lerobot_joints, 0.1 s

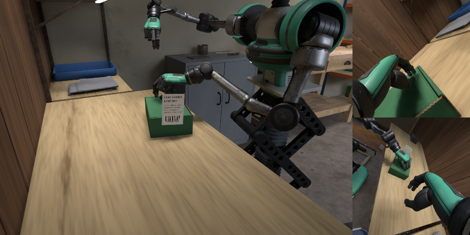R joints 95 65 -72 87 121 -84 -54, 506 -275 1106, 1 4 -100, 21 98 4, 32, tips 15 23 124, 23 70 125, 6 70 125, -10 40 66, -21 39 60. L joints 21 14 -42 115 -18 -58 38, 528 -23 933, 52 -14 -84, -81 22 -54, 6, tips 13 -39 123, 24 -60 126, 6 -60 125, -10 -40 66, -21 -39 60. Torso joints 275. Base. Camera 643 911 1241, -18 -90 -40, -98 20 -1
{"right_j1.pos": 94.9, "right_j2.pos": 65.4, "right_j3.pos": -72.3, "right_j4.pos": 86.8, "right_j5.pos": 120.9, "right_j6.pos": -83.6, "right_j7.pos": -53.7, "right_grip.pos": 34, "right_thumb_x.pos": 15.1, "right_thumb_y.pos": 23.1, "right_thumb_z.pos": 124.3, "right_index_x.pos": 23.3, "right_index_y.pos": 70.3, "right_index_z.pos": 125.2, "right_middle_x.pos": 6.2, "right_middle_y.pos": 70.5, "right_middle_z.pos": 125.1, "right_ring_x.pos": -10.2, "right_ring_y.pos": 40.3, "right_ring_z.pos": 66.1, "right_little_x.pos": -21.4, "right_little_y.pos": 39.3, "right_little_z.pos": 59.7, "left_j1.pos": 20.5, "left_j2.pos": 13.5, "left_j3.pos": -42.3, "left_j4.pos": 115.4, "left_j5.pos": -17.7, "left_j6.pos": -57.6, "left_j7.pos": 38.0, "left_grip.pos": 6, "left_thumb_x.pos": 12.6, "left_thumb_y.pos": -39.3, "left_thumb_z.pos": 122.5, "left_index_x.pos": 23.5, "left_index_y.pos": -60.4, "left_index_z.pos": 125.6, "left_middle_x.pos": 6.2, "left_middle_y.pos": -60.4, "left_middle_z.pos": 125.4, "left_ring_x.pos": -9.8, "left_ring_y.pos": -40.3, "left_ring_z.pos": 65.8, "left_little_x.pos": -21.5, "left_little_y.pos": -38.9, "left_little_z.pos": 59.7, "t1.pos": 275.2, "forward.pos": 0.0, "left.pos": 0.0, "turn_left.pos": 0.0}

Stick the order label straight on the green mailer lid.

{"right_j1.pos": 94.9, "right_j2.pos": 65.3, "right_j3.pos": -72.3, "right_j4.pos": 86.6, "right_j5.pos": 120.9, "right_j6.pos": -83.7, "right_j7.pos": -53.9, "right_grip.pos": 33, "right_thumb_x.pos": 15.4, "right_thumb_y.pos": 23.6, "right_thumb_z.pos": 124.7, "right_index_x.pos": 23.4, "right_index_y.pos": 70.3, "right_index_z.pos": 125.2, "right_middle_x.pos": 6.2, "right_middle_y.pos": 70.4, "right_middle_z.pos": 125.1, "right_ring_x.pos": -10.3, "right_ring_y.pos": 40.1, "right_ring_z.pos": 66.6, "right_little_x.pos": -20.9, "right_little_y.pos": 39.2, "right_little_z.pos": 60.2, "left_j1.pos": 26.5, "left_j2.pos": 10.4, "left_j3.pos": -49.0, "left_j4.pos": 109.2, "left_j5.pos": -20.8, "left_j6.pos": -59.8, "left_j7.pos": 44.1, "left_grip.pos": 21, "left_thumb_x.pos": 17.6, "left_thumb_y.pos": -25.3, "left_thumb_z.pos": 125.5, "left_index_x.pos": 23.7, "left_index_y.pos": -60.7, "left_index_z.pos": 126.0, "left_middle_x.pos": 6.2, "left_middle_y.pos": -59.9, "left_middle_z.pos": 125.5, "left_ring_x.pos": -9.8, "left_ring_y.pos": -40.2, "left_ring_z.pos": 65.8, "left_little_x.pos": -21.2, "left_little_y.pos": -39.0, "left_little_z.pos": 59.8, "t1.pos": 274.8, "forward.pos": -0.2, "left.pos": -0.2, "turn_left.pos": 0.0}
